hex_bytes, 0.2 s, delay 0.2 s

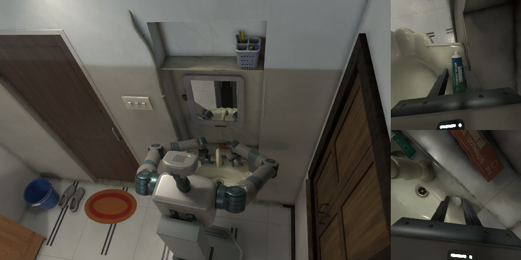R 33 2007 1103, 0 100 0, 91 0 42, 41. L -218 2011 1157, -8 100 3, 22 -1 98, 47. Base. Camera 2827, -11 80 58, 99 14 0

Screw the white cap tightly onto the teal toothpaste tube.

8058047FE800800800B3D7FC80180180480280BA7F800800800
